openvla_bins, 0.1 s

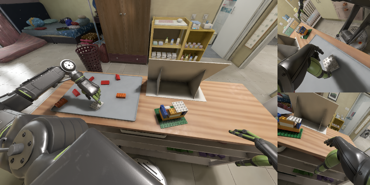R 405 228 386, -24 37 90, 24 -87 43, 96, tips 15 -12 123, 21 106 124, 4 106 125, -13 107 122, -28 104 102. L -274 50 573, 0 68 73, -89 -33 31, 50, tips 15 -2 124, 15 -91 125, 6 -44 74, -10 -40 66, -22 -39 59. Base. Head 33 47. Camera 509, 0 -68 -73

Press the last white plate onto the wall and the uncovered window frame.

128 128 128 128 128 128 255 128 128 128 128 128 128 128 128 128 128 128 128 128 128 128 128 128 128 128 128 128 134 128 128 128 128 128 128 128 128 128 128 128 128 128 128 128 128 128 128 128 128
